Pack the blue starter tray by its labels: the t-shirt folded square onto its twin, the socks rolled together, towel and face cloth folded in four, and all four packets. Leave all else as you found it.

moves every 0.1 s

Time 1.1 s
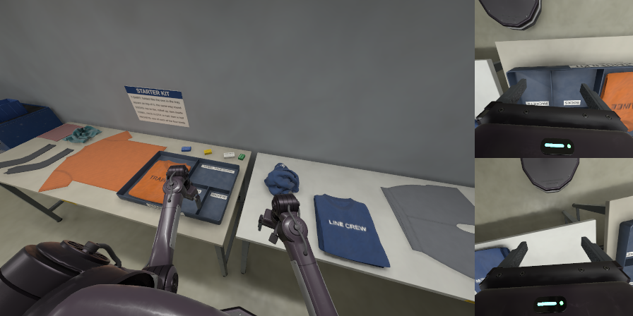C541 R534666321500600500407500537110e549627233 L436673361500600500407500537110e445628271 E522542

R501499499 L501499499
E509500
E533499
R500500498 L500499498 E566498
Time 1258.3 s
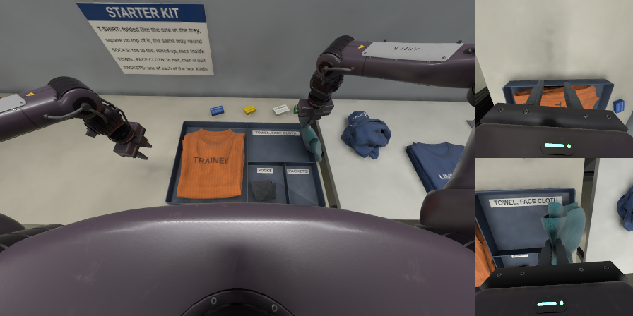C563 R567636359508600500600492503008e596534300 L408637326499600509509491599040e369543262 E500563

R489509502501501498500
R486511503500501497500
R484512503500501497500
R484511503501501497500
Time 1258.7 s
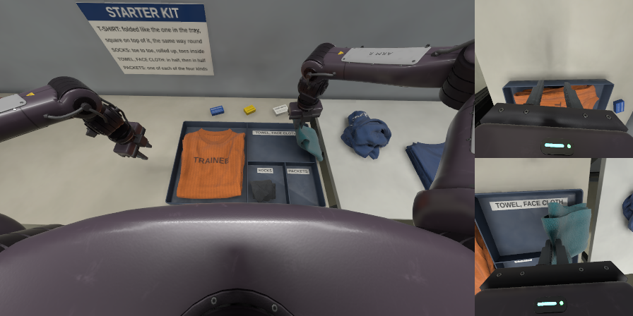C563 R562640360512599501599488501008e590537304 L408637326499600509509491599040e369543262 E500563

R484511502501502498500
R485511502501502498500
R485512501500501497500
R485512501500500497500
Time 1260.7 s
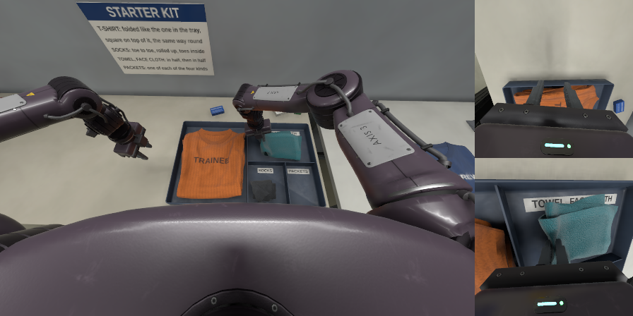C563 R527668361532595503595468499008e547560314 L408637326499600509509491599040e370543262 E500563

R497502498
R500500498
hold
hold
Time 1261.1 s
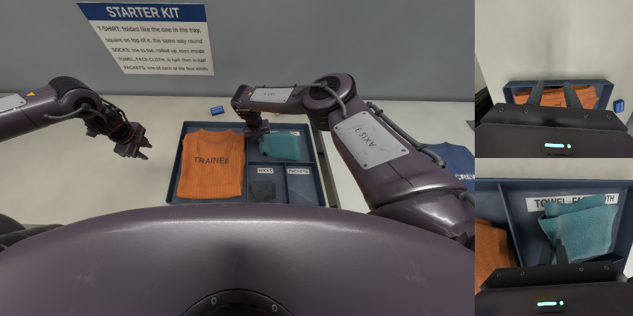C563 R526668361533595502595467499008e545561314 L408637326499600509509491599040e369543262 E500563

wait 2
R503499498
hold
R503499499
hold
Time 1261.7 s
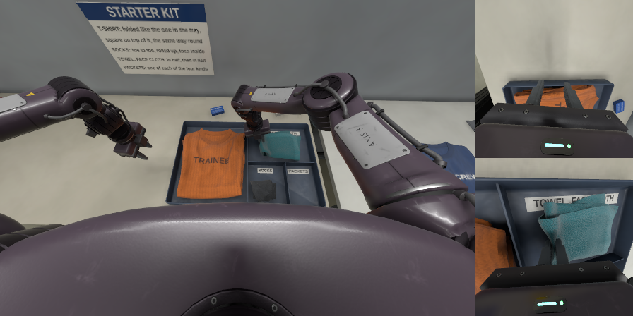C563 R527668361533595502595467500008e545561314 L408637326499600509509491599040e369543262 E500563

hold
R500502498500500499500
R497505498500500498500
R496507498500500496500
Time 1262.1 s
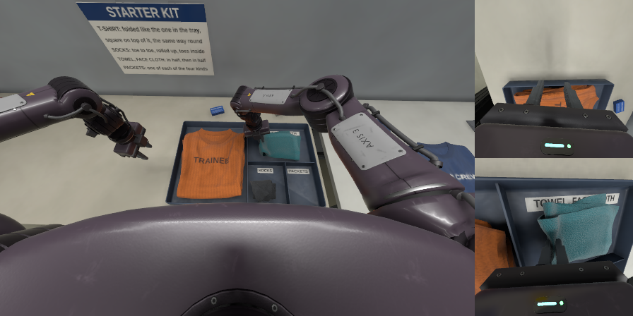C563 R526669361533594502594467499008e543563313 L408637326499600509509491599040e369543262 E500563

R495506498501500496514
R495503498
R497500498500500499526
R499498498
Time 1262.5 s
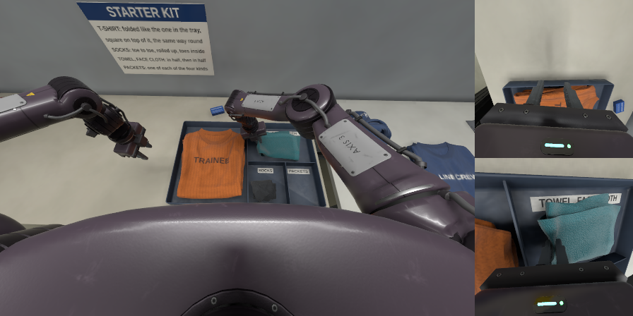C563 R524672361537593502593463499008e537566311 L408637326499600509509491599040e370543262 E500563

R500497498
hold
hold
hold
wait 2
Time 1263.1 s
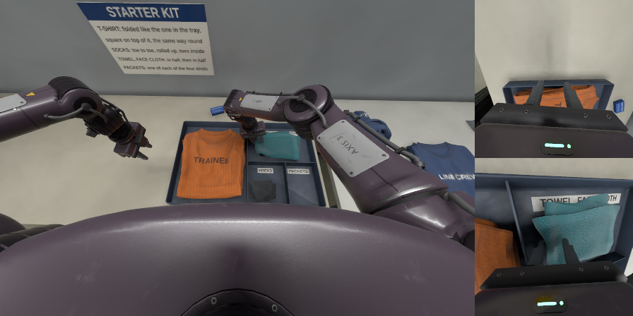C563 R523671361537593502593463499034e536566311 L408637326499600509509491599040e370543262 E500563

R495493498500500502500
R490486499500500503500
R488478499500500505500
R489473498500500507500
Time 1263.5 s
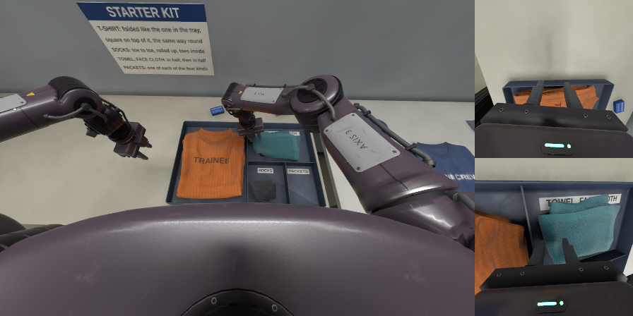C563 R519666361533594502594467500034e539561312 L408637326499600509509491599040e370543262 E500563

R498470498500500509500e526471509
R507470497499500511500e537470507
R515470497499500512500e547476503
R519473497499500512500
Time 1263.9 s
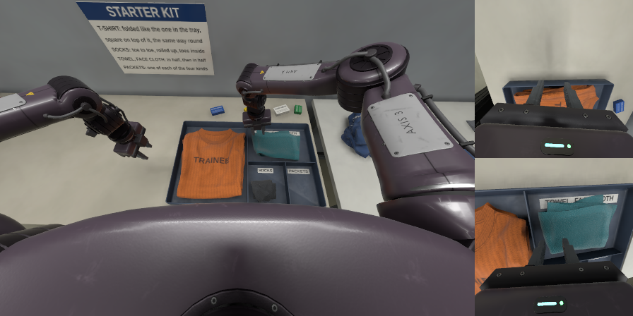C563 R522651361516599502599484500034e556549315 L408637326499600509509491599040e370543262 E500563

R522481497501500510500
R522489497502500507500
R524493496503500504500
R527494496504500503500
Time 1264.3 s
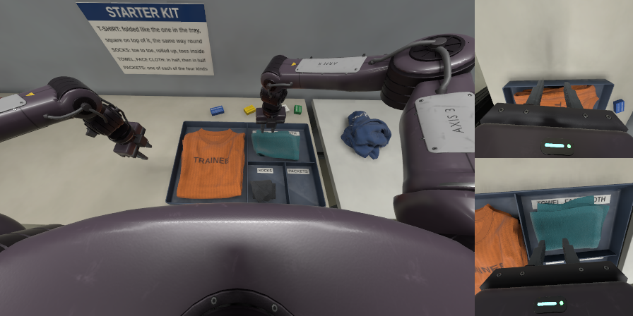C563 R531647360507600505600493500034e574544312 L408637326499600509509491599040e369543262 E500563

R530495497505500503500
R534496496504500504496
R536496496504500504500
R537497496504500503500
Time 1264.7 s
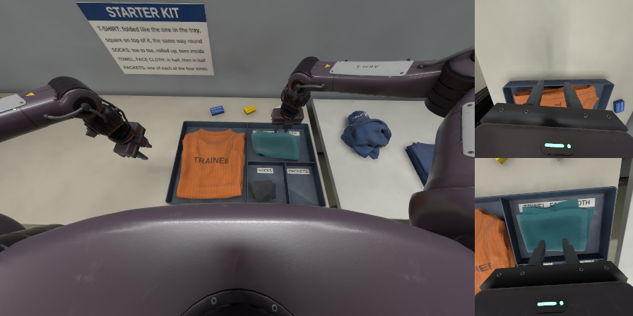C563 R546645359501599512600499499034e590542305 L408637326499600509509491599040e369543262 E500563

R532499496503500502500
R523499497503500502500
R512499498
hold
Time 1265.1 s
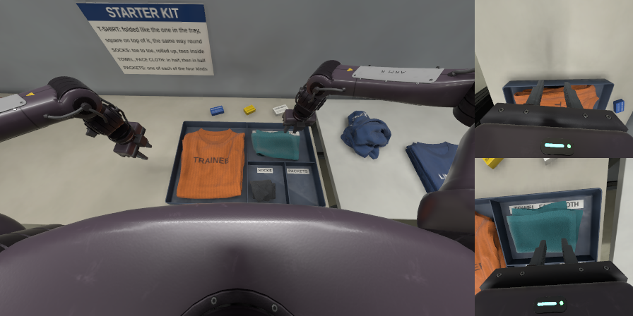C563 R554645358499599515600501499030e599542299 L408637326499600509509491599040e369543262 E500563

hold
hold
hold
hold
R501499498500503501504e497498502
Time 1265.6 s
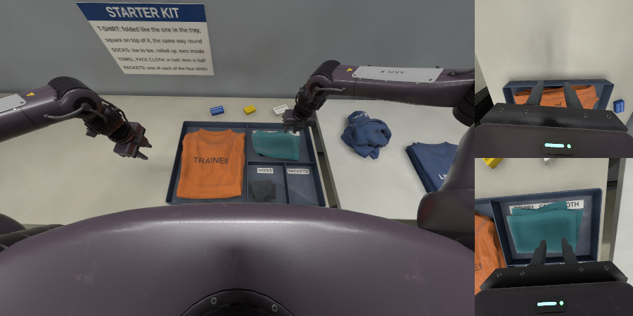C563 R554645358499599515600501499030e600542299 L408637326499600509509491599040e369543262 E500563

R502500497500508501512
R502501496500512502500
R502501496501515503520
R503502496501517503500
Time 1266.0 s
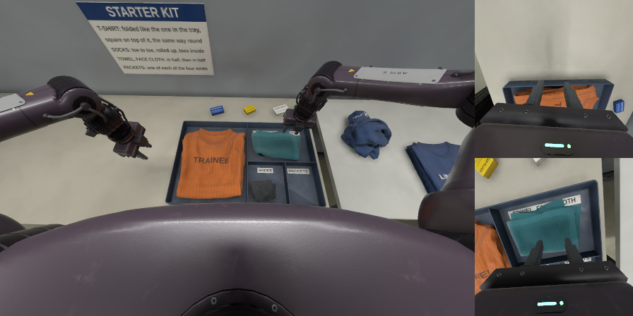C563 R555645357499599516598504483050e601542298 L408637326499600509509491599040e369543262 E500563

R503503496500518503508
R502503496500517503500
R502503496501517503508
R502503496501517503500
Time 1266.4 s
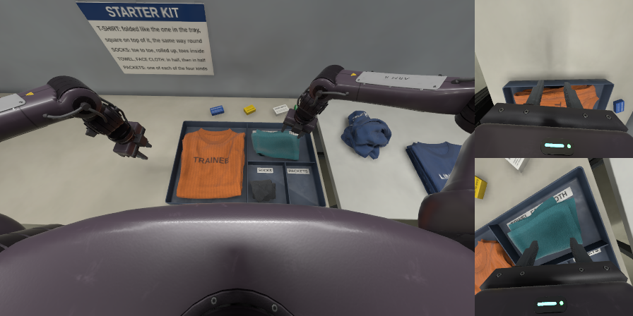C563 R555646356499599517590508457066e603545296 L408637326499600509509491599040e369543262 E500563

R502504496500517503508
R502504496500517503500
R502504497501517503507
R502505496501517503500
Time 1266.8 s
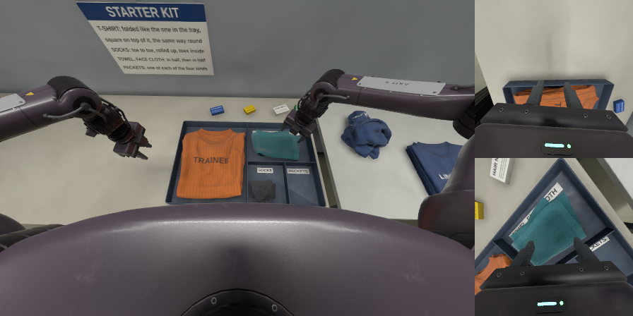C563 R556648355499598517575512435081e604547295 L408637326499600509509491599040e369543262 E500563

R501505497501517503506e500503501
R501505497500517503500
R501505497500517502505
R501506497500517502500
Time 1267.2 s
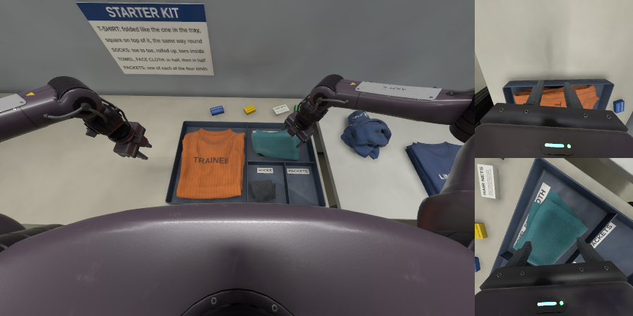C563 R556651354500598518555515418092e604549295 L408637326499600509509491599040e369543262 E500563

R501506498501517503505
R502508497501517503500
R502508497501517503505
R502509497500517503500
